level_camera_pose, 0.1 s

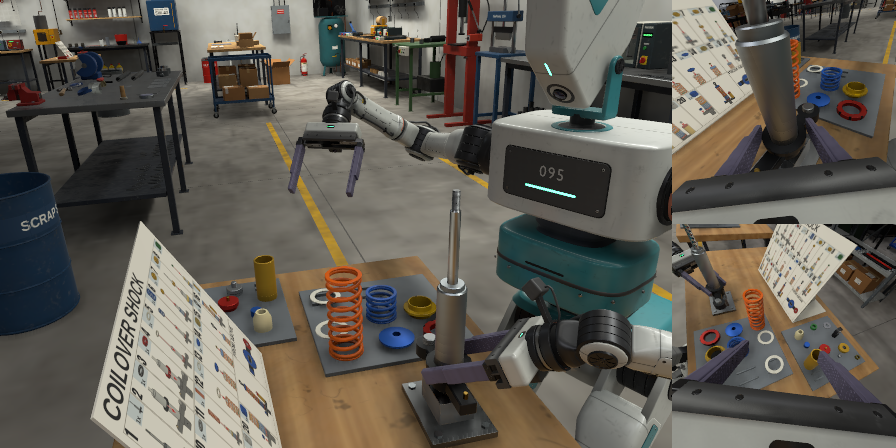R -50 372 1155, -22 70 -68, -95 0 31, 128. L 156 538 725, -69 50 53, 61 1 79, 80. Base. Camera 1357, -2 37 93, 100 4 0
R487593539478570432405500531128 L539635431431550553561501579080 B500500500

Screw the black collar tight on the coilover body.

L539635431431550553561500579063
